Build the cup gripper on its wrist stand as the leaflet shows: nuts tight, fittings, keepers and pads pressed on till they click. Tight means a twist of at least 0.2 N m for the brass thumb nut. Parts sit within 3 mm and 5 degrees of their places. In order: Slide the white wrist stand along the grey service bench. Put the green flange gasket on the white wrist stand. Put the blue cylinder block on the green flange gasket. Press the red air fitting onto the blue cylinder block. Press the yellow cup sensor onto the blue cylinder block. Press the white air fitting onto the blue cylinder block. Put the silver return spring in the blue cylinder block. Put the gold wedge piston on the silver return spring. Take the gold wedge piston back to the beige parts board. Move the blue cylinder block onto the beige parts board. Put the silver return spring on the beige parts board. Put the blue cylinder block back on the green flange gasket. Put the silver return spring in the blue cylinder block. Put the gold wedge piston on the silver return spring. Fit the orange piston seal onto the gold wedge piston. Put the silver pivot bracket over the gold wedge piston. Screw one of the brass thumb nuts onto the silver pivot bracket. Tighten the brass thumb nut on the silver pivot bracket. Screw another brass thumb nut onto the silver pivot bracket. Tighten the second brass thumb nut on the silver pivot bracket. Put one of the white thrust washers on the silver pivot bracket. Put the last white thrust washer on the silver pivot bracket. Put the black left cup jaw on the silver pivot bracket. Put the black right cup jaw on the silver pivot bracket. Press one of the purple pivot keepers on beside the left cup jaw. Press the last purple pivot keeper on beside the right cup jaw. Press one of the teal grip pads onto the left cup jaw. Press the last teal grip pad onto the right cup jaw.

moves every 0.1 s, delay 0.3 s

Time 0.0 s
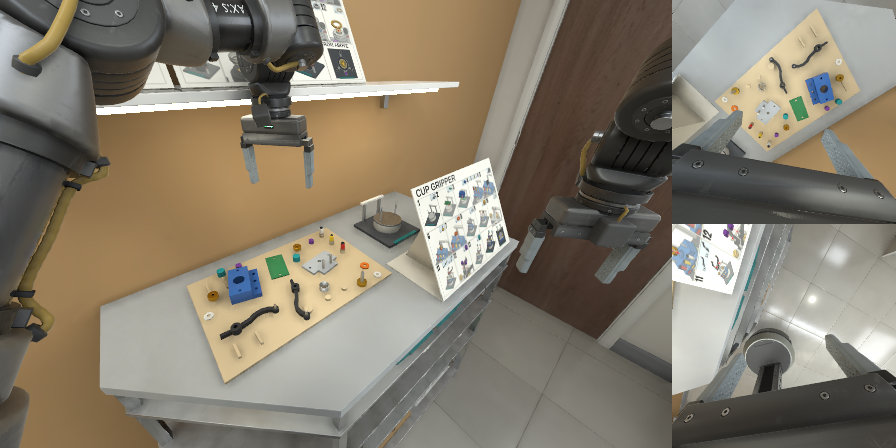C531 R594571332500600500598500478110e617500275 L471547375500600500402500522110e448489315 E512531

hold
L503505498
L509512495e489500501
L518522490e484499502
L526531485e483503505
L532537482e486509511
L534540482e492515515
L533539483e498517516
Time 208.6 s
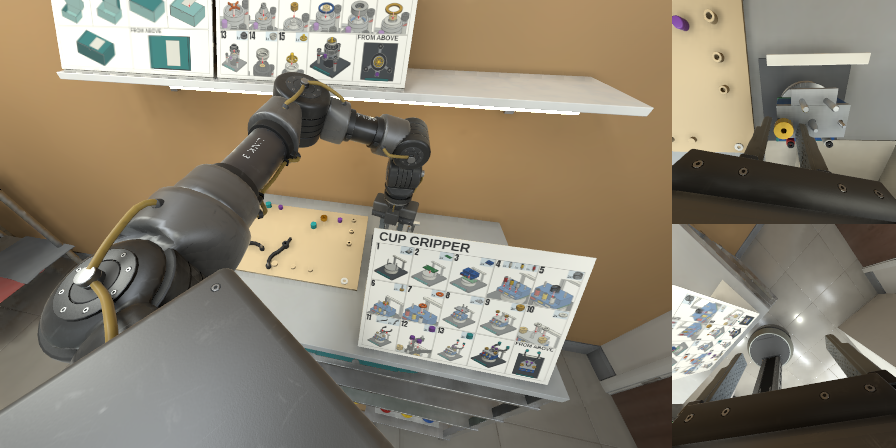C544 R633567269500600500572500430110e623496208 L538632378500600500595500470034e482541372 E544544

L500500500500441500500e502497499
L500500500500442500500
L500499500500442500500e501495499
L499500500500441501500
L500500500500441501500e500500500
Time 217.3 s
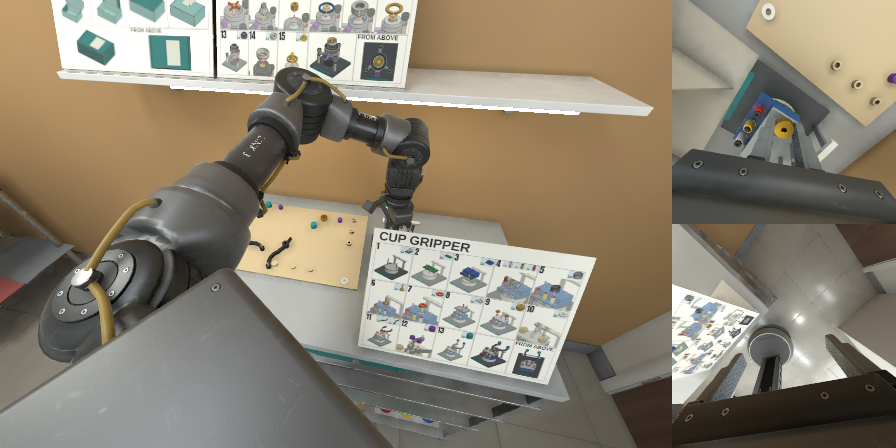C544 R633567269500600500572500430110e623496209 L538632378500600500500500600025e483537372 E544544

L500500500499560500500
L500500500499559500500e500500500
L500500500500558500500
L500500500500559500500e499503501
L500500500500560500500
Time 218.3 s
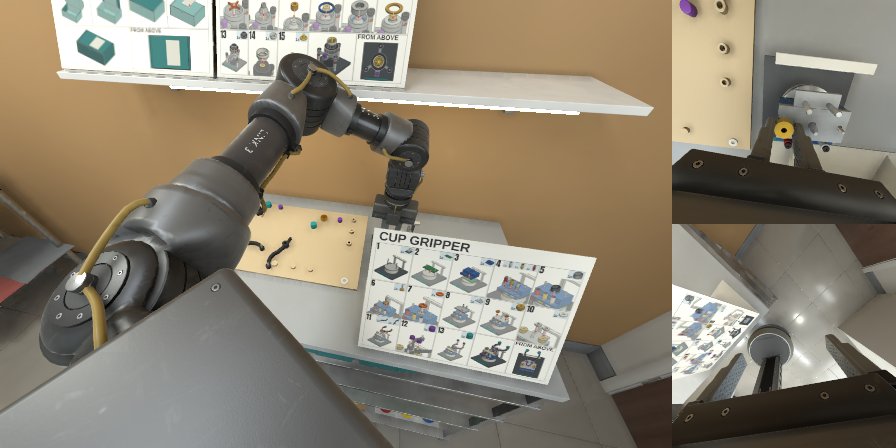C544 R633567269500600500572500430110e623496209 L538632378499600500588500452025e484534371 E544544

L501500500500559500500
L501500500499559500500e500501500
L501500500499559500500e500501500
L501500500499559500500
L501500500499556499500e498501501
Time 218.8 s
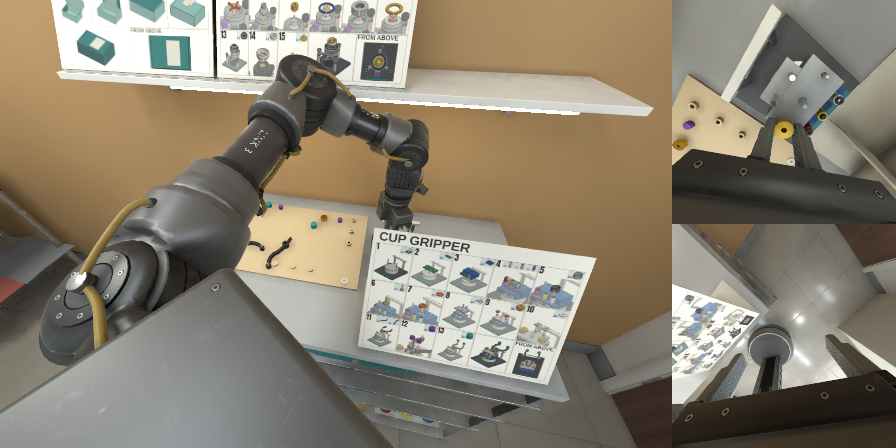C544 R633567269500600500572500430110e623496209 L538632378499600500504500400025e485534371 E544544

L500500500499537499500
hold
L500500500500502500500
hold
hold
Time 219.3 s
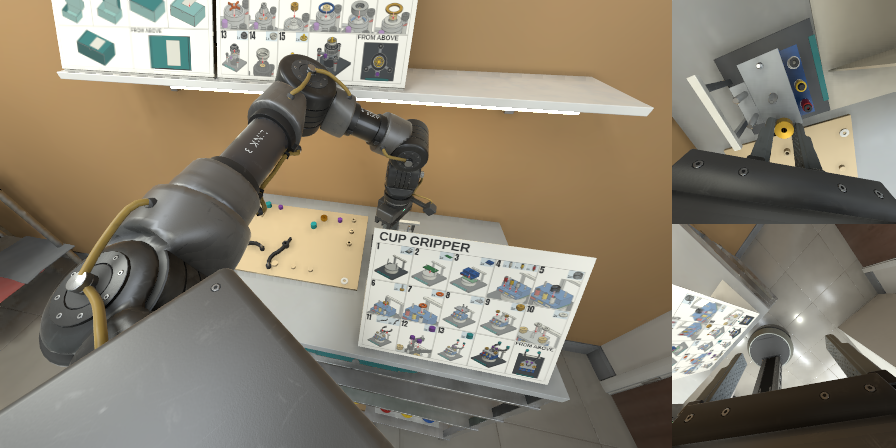C544 R633567269500600500572500430110e623496208 L538632378500600499428500430025e484534371 E544544

L501500500500500500514
L501500500500500500509
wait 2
L499500499500488500500
L499500499500466500500
L499500500500448501500
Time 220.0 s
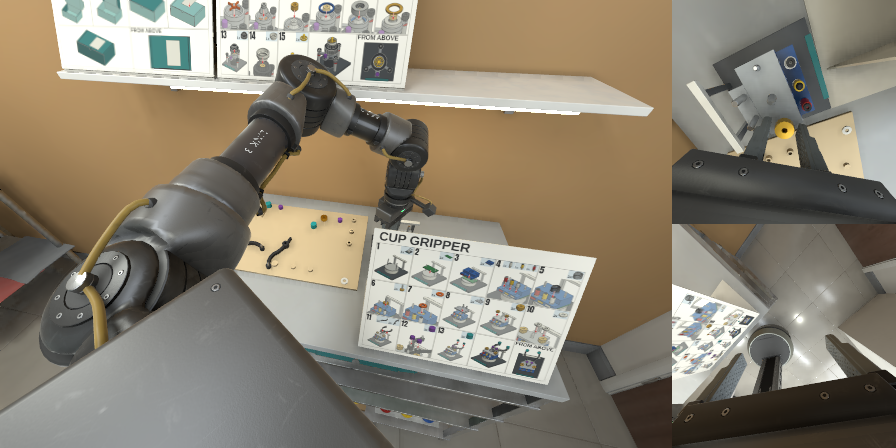C544 R633567269500600500572500430110e623496208 L538632378500600499428500431034e484534371 E544544

L499500501500442501500
L500500500500441500500
L500500500501441500500
L500500500501442501500e501503500
L500500500500441501500
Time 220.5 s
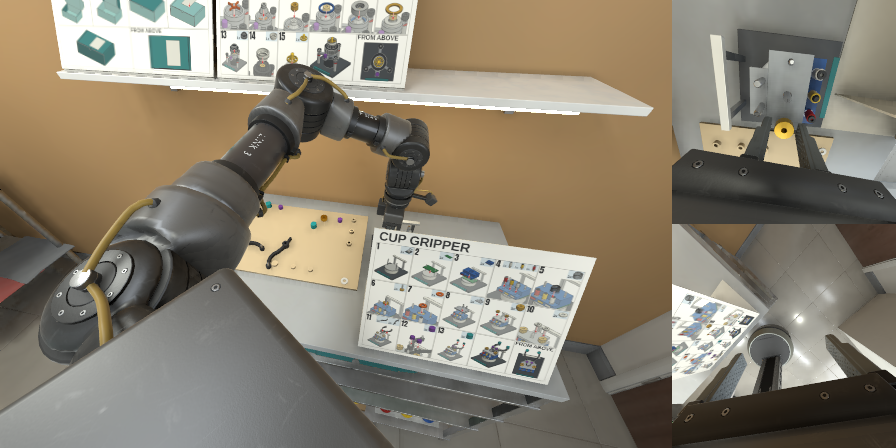C544 R633567269500600500572500430110e623496208 L538632378500600499492499400034e482539372 E544544

L500499500500441500500e500500500
L500500500500441500500e499497500
L500500500500441500500
L500500499500441501500e500500500
L500500500500441501500
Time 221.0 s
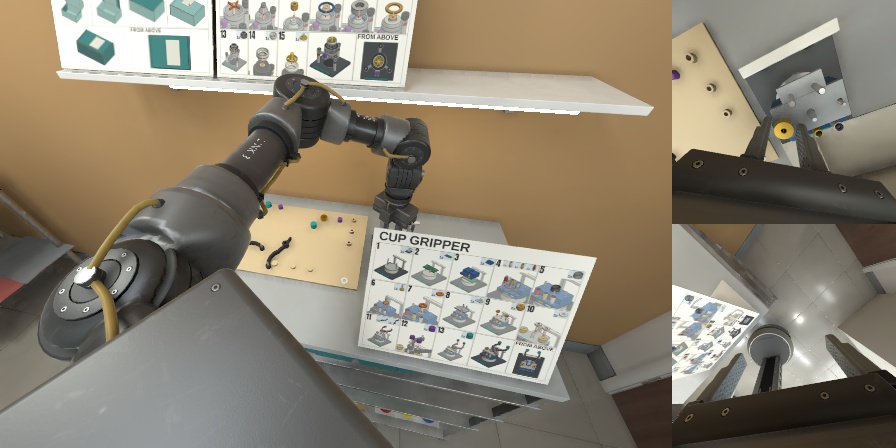C544 R633567269500600500572500430110e623496209 L538632378500600499575500434034e482541373 E544544

L500499500501442500500e502497499
L499500500501442500500
L500500499500442500500e500500500
L499500500500441500500e502498499
L500500500500440500500
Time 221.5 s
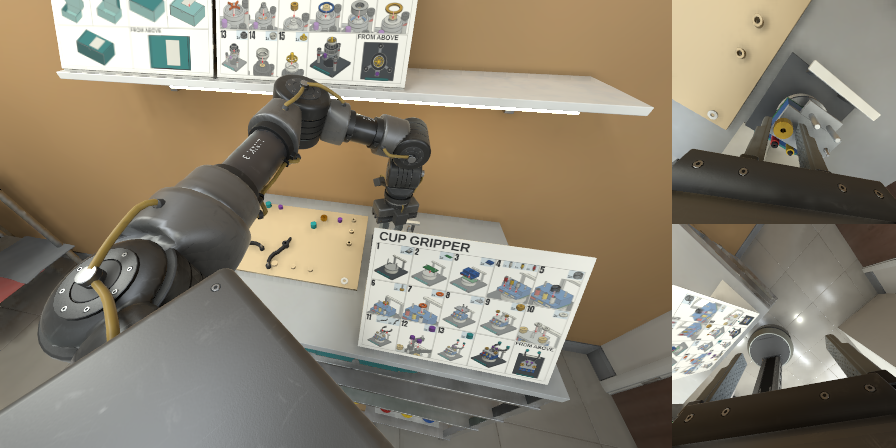C544 R633567269500600500572500430110e623496208 L538632378500600500595500531034e482541372 E544544

L500500500500441500500e500500500
L500500500500441501500e500499500
L500499500500442501500e502496499
L500500499500441500500
L500500500500453500500e498503501
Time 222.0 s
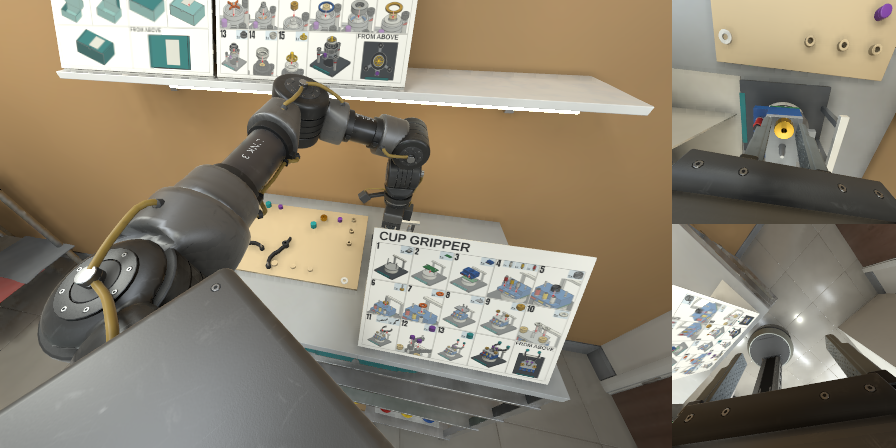C544 R633567269500600500572500430110e623496208 L538632378500600500511500599034e482541372 E544544

L499500500500475500500
hold
hold
L500500500500501500466
hold
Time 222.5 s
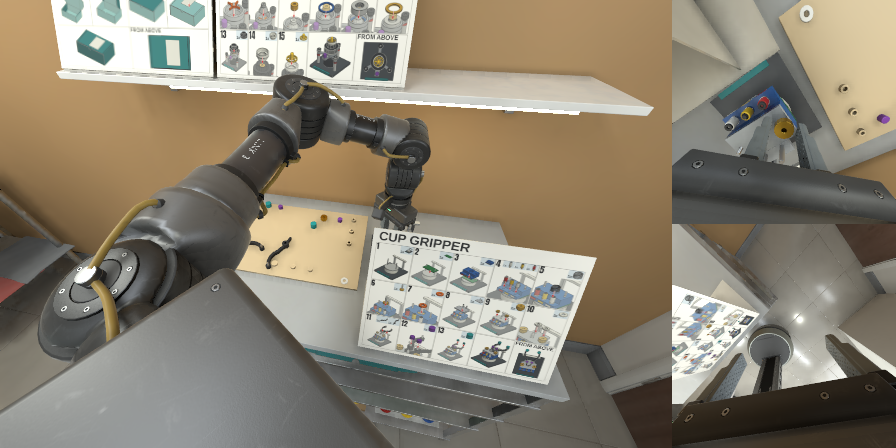C544 R633567269500600500572500430110e623496208 L538632378500600500442500581034e482541372 E544544

hold
hold
hold
hold
L500500500500512500500
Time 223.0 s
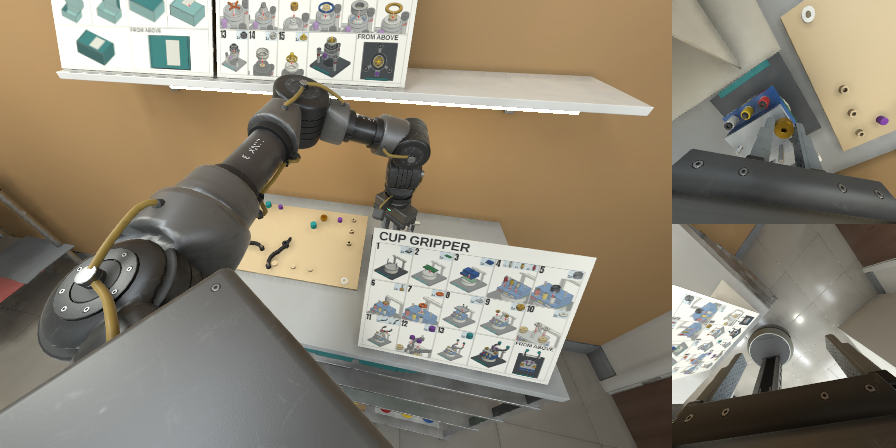C544 R633567269500600500572500430110e623496209 L538632378500600500442500582025e482541373 E544544

L500500500500534500500
L500500500500551500500
L500500500500558500500e504488497
L500500500499559500500
L500500500499559500500
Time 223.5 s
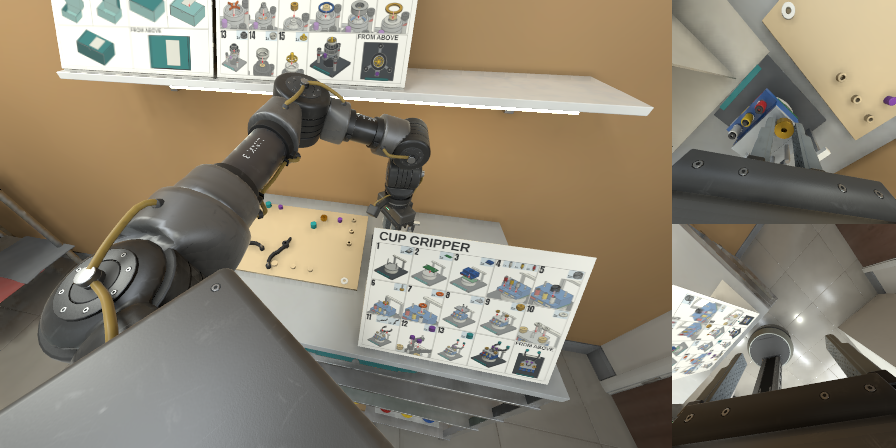C544 R633567269500600500572500430110e623496209 L538632378500600500469500595025e482541372 E544544

L500500500499559500500e503488497
L500500500500559499500e502492498
L500500500500558500500
L500500500500559500500e498502501
L500500500500559500500
